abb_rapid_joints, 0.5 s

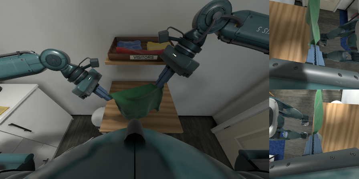R joints 104 49 -86 118 -59 78 -39, 351 -94 361, -14 41 -90, 95 31 0, 2. L joints 96 63 -96 126 117 -59 -42, 344 117 284, -9 -60 -80, -99 13 2, 2. Torso joints 429. Base. Head 0 48. Camera 108 0 595, 67 0 -74, 0 -100 0
T_ROB_R: MoveAbsJ [104.0,49.3,-86.0,117.7,-58.6,78.4,-38.9], vmax, fine, tool0;
T_ROB_R: g_MoveTo 2.0;
T_ROB_L: MoveAbsJ [96.4,63.4,-96.2,125.8,117.0,-59.1,-42.4], vmax, fine, tool0;
T_ROB_L: g_MoveTo 1.8;
Set_torso [429.2];
Set_base [0.0,0.0,0.0];
Set_head [0.1,48.0];

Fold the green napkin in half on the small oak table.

T_ROB_R: MoveAbsJ [104.3,57.6,-91.1,126.8,-67.2,71.3,-23.4], vmax, fine, tool0;
T_ROB_R: g_MoveTo 3.0;
T_ROB_L: MoveAbsJ [105.8,59.1,-94.9,128.1,112.7,-67.1,-23.6], vmax, fine, tool0;
T_ROB_L: g_MoveTo 2.9;
Set_torso [430.2];
Set_base [-0.2,-0.2,0.0];
Set_head [0.2,47.9];
